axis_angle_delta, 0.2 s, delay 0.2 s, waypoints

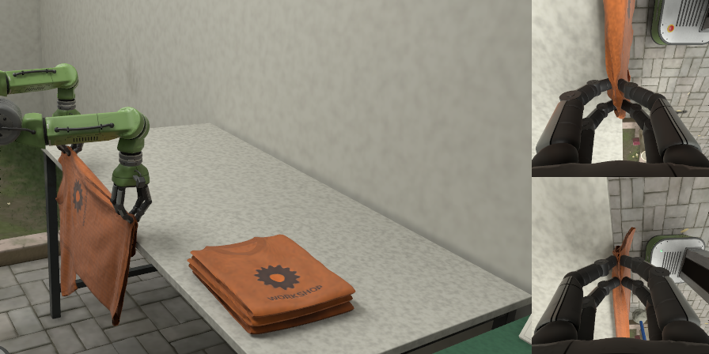R 484 -295 72, 0 0 -100, -100 2 0, 0, tips 19 -11 146, 18 6 147, -18 8 147, -18 -8 147. L 486 293 73, 0 0 -100, -100 2 0, 1, tips 18 1 146, 18 -16 146, -18 -10 148, -18 6 148. Base. Camera -93 -1787 775, 52 78 -34, 84 -53 8

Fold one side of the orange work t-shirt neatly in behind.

right position: 0.1 -0.1 -0.1; rotation: -0.31 0.95 -0.07 0.2; gripper: 0.0; thumb: 0.0 2.5 -1.4; index: 0.0 -3.7 -2.6; middle: 0.0 -3.7 -2.5; ring: 0.0 3.8 -2.5
left position: 0.3 0.1 0.0; rotation: -0.32 0.93 0.19 0.3; gripper: 0.0; thumb: 0.1 -2.5 -1.7; index: 0.0 3.7 -2.1; middle: 0.0 3.9 -2.7; ring: 0.0 -3.9 -2.7
base: 8.5 -0.1 0.0
